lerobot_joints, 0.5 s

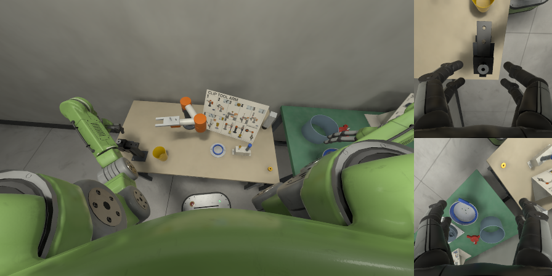R joints 67 -2 84 33 66 -155 -41, 264 -618 1119, 0 0 -100, 76 64 0, 126, tips 18 -74 147, 18 74 147, -18 74 147, -18 -74 147. L joints 34 9 38 63 124 142 80, 478 459 995, 0 0 -100, -98 18 0, 72, tips 18 45 146, 18 -44 146, -18 -44 146, -18 44 146. Torso joints 842. Base. Camera 96 -8 1668, 45 -4 -89, -9 -100 0
{"right_j1.pos": 66.6, "right_j2.pos": -1.9, "right_j3.pos": 84.2, "right_j4.pos": 33.2, "right_j5.pos": 66.1, "right_j6.pos": -154.9, "right_j7.pos": -40.6, "right_grip.pos": 100, "right_thumb_x.pos": 18.4, "right_thumb_y.pos": -73.8, "right_thumb_z.pos": 146.7, "right_index_x.pos": 18.4, "right_index_y.pos": 73.7, "right_index_z.pos": 146.7, "right_middle_x.pos": -18.4, "right_middle_y.pos": 73.7, "right_middle_z.pos": 146.7, "right_ring_x.pos": -18.4, "right_ring_y.pos": -73.7, "right_ring_z.pos": 146.7, "left_j1.pos": 33.6, "left_j2.pos": 9.3, "left_j3.pos": 38.3, "left_j4.pos": 62.6, "left_j5.pos": 124.4, "left_j6.pos": 142.3, "left_j7.pos": 80.5, "left_grip.pos": 57, "left_thumb_x.pos": 18.4, "left_thumb_y.pos": 44.5, "left_thumb_z.pos": 146.1, "left_index_x.pos": 18.4, "left_index_y.pos": -43.9, "left_index_z.pos": 146.1, "left_middle_x.pos": -18.4, "left_middle_y.pos": -43.9, "left_middle_z.pos": 146.1, "left_ring_x.pos": -18.4, "left_ring_y.pos": 44.1, "left_ring_z.pos": 146.3, "t1.pos": 841.9, "forward.pos": 0.0, "left.pos": 0.0, "turn_left.pos": 0.0}

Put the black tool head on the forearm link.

{"right_j1.pos": 66.5, "right_j2.pos": -1.9, "right_j3.pos": 84.2, "right_j4.pos": 33.2, "right_j5.pos": 66.1, "right_j6.pos": -154.9, "right_j7.pos": -40.6, "right_grip.pos": 100, "right_thumb_x.pos": 18.4, "right_thumb_y.pos": -73.8, "right_thumb_z.pos": 146.7, "right_index_x.pos": 18.4, "right_index_y.pos": 73.6, "right_index_z.pos": 146.7, "right_middle_x.pos": -18.4, "right_middle_y.pos": 73.6, "right_middle_z.pos": 146.7, "right_ring_x.pos": -18.4, "right_ring_y.pos": -73.6, "right_ring_z.pos": 146.7, "left_j1.pos": 34.3, "left_j2.pos": 11.4, "left_j3.pos": 33.3, "left_j4.pos": 62.6, "left_j5.pos": 128.5, "left_j6.pos": 136.7, "left_j7.pos": 84.0, "left_grip.pos": 58, "left_thumb_x.pos": 18.4, "left_thumb_y.pos": 44.5, "left_thumb_z.pos": 146.1, "left_index_x.pos": 18.4, "left_index_y.pos": -44.3, "left_index_z.pos": 146.2, "left_middle_x.pos": -18.4, "left_middle_y.pos": -44.2, "left_middle_z.pos": 146.2, "left_ring_x.pos": -18.4, "left_ring_y.pos": 44.3, "left_ring_z.pos": 146.2, "t1.pos": 841.9, "forward.pos": 0.0, "left.pos": 0.0, "turn_left.pos": 0.0}
